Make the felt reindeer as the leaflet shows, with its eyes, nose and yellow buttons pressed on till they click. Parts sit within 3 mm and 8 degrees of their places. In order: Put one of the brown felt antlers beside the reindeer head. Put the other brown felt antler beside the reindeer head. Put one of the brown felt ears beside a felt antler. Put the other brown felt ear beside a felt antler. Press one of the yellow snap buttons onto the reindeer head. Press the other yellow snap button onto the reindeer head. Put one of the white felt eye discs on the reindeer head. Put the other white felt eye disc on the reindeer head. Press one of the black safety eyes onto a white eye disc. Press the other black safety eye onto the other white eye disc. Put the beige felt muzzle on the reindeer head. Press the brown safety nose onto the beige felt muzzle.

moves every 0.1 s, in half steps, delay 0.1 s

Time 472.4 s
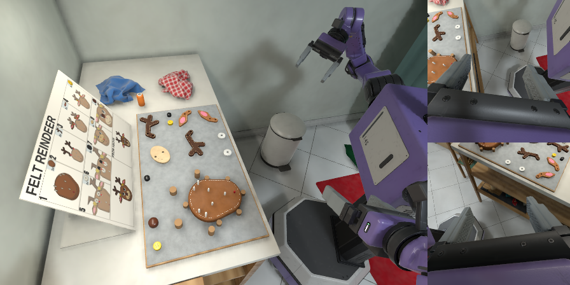C549 R588607430444563446422482560094e673630489 L576604310497555583598518491094e629629228

hold
B504500505
B516500517
B531501534
R489504498 L491504499 B544502550
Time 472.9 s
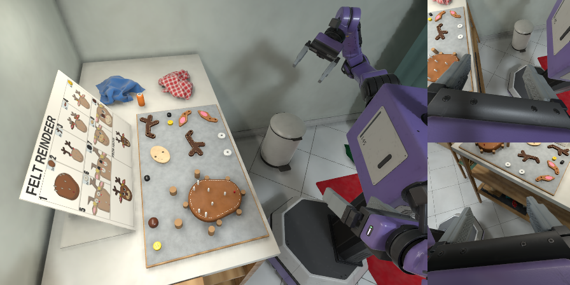C549 R583606429445562444420482558094e667631489 L574604308494555583598519494094e629629228

B553503560
L498502496 B557503563
R499500497 B557503563
B553503559
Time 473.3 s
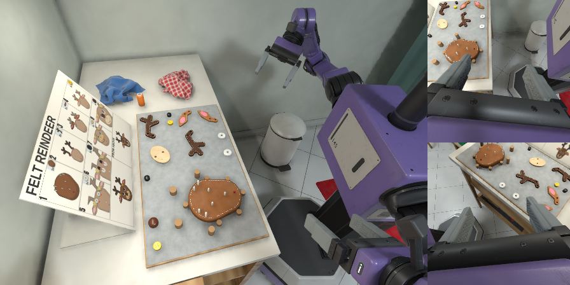C549 R547607415457563435411483542094e623630490 L560604295480555581598518512094e630630226

B544502550
B532501534
R508496502 B517501517
L507496504
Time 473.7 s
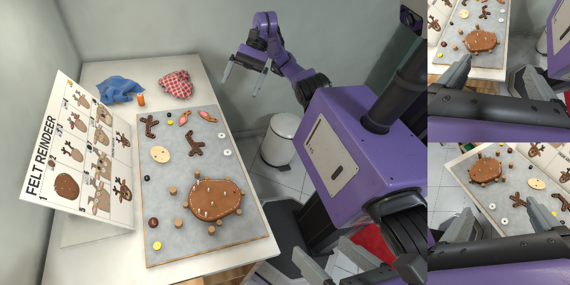C549 R522607401466563430406483530094e584630485 L552605283469555578595518525094e630630225

R509496505
hold
hold
B500500500
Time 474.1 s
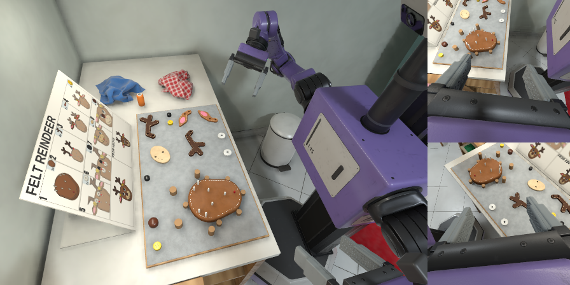C549 R523607401466563430406482530094e582630485 L553604284469555577595518525094e630630225

R501500498498500499500
R504496493496500495500
R505492484488502488500
R506486471478504478500
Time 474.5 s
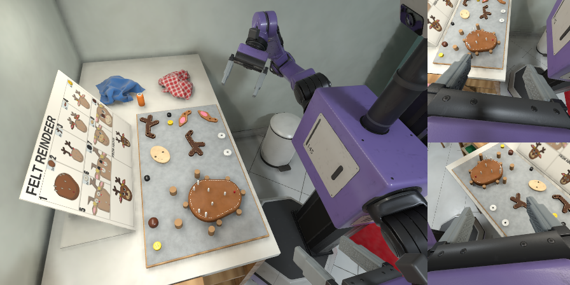C549 R524606400467562429406485531094e582630485 L552604284469555577595518525094e630630225

R509478459470508465500
R509468450461510456500e495474504
R509458442454512444500e492470505
R503448437447514433500e491464504
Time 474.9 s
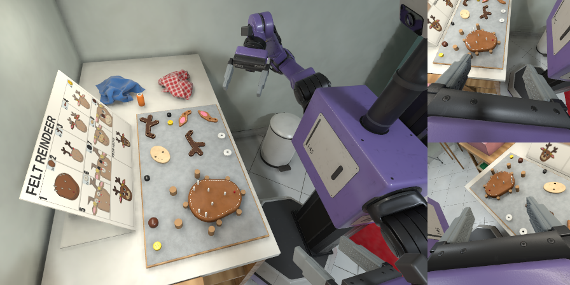C549 R525602392476553419407512536094e581627485 L552604284469555577595518525094e630630225

R497438432443516421500
R484430434437520411500
R469426439435522400500
R450426444434524390500
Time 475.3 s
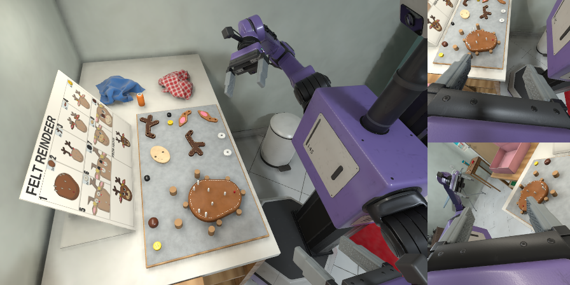C549 R523591380487529405432567530094e578620486 L552604283469555577595518525094e630630225

R427430454432526381500
R406442462430530376500
R385458474431532371500
R369482484430534369500
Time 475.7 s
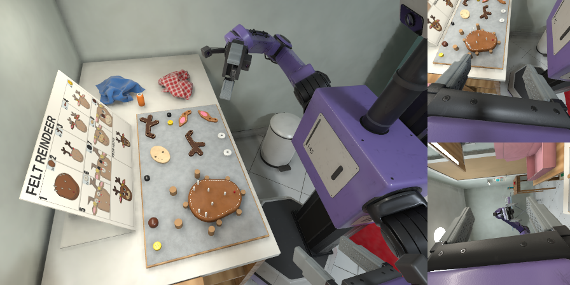C549 R510579372480497402500600497094e572613485 L552604283469555577595518525094e630630225

R356508495432536370500
R351538506432540372500
R353566514435544376500e452482478
R365592521438546383500e454490479
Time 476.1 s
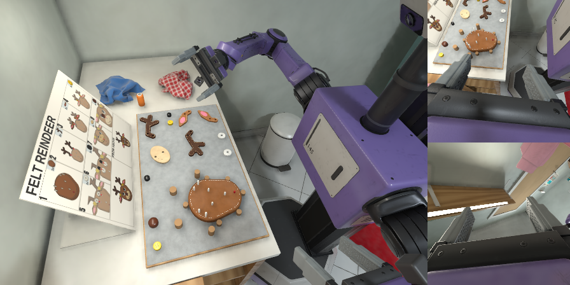C549 R484581371449484416564559450094e565606483 L552604283469555577595518525094e630630225

R381604526441548392500
R400620530446548400500
R419626533453548411500
R440626534459548421500
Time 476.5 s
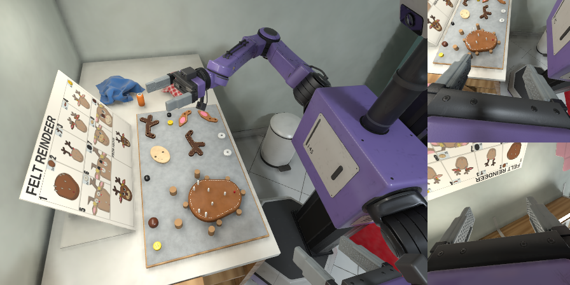C549 R463600376421500439561489422094e557604479 L552604283469555577595518525094e630630225

R457618532466544433500
R473604528471540443500
R483586525479534454500
R491564518486526466500e483504490
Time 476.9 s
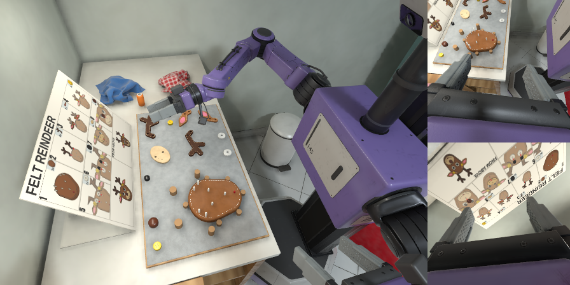C549 R456621382412523459526451417094e551603475 L552604283469555577595518525094e630630225

R496542514492518479500
R500522507
R501508503498504496500
hold
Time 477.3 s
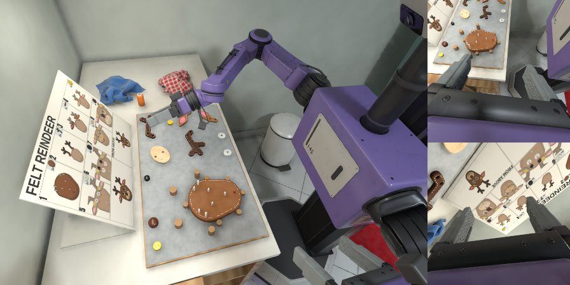C549 R455628384411532466511444418094e548604474 L552604284469555577595518525094e630630225

hold
R500500500498500499500
R496502502488506488500
R495504504477514479495
R494506506468520471500
